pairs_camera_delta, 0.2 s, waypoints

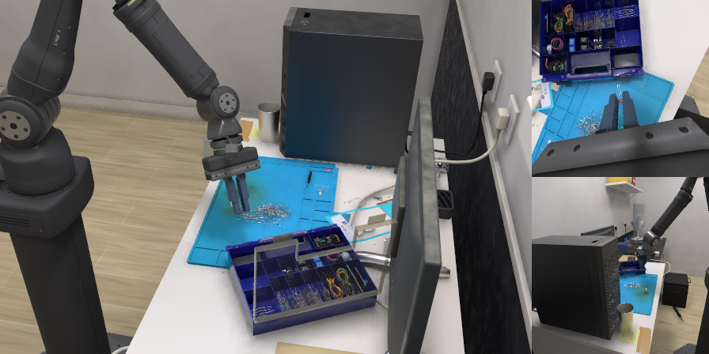R -53 65 1247, 21 96 16, -89 25 -37, 10. Camera 1618, 1 -82 -57

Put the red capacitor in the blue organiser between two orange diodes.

position x=+9 y=+27 z=-45 rotation rx=+0.0 ry=+2.9 rz=+2.0 grip=-3
